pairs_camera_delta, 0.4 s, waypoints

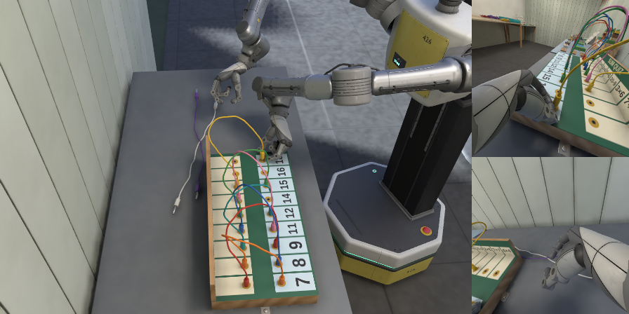R -30 -188 1510, 2 100 -1, -100 2 -2, 11, tips 16 31 122, 18 70 124, 6 47 80, -11 43 71. L 91 4 1421, -56 81 19, -61 -55 57, 0, tips 19 -46 118, 20 -56 119, 7 -49 67, -11 -46 60. Base. Camera 1056, 0 -71 -71

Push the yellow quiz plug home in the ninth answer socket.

R: position x=-1 y=+1 z=+0 rotation rx=+0.2 ry=+0.2 rz=+0.1 grip=-1 thumb thumb_x=+0 thumb_y=+0 thumb_z=+0 index index_x=+0 index_y=-1 index_z=-1 middle middle_x=+0 middle_y=+0 middle_z=-1 ring ring_x=+0 ring_y=+0 ring_z=+0 | L: position x=-7 y=+8 z=-1 rotation rx=+0.1 ry=-0.2 rz=+0.1 thumb thumb_x=+3 thumb_y=-28 thumb_z=-15 index index_x=+6 index_y=+27 index_z=-18 middle middle_x=+0 middle_y=+1 middle_z=+1 ring ring_x=+0 ring_y=+0 ring_z=+1 | base forward=+0 left=+0 turn_left=+0.0
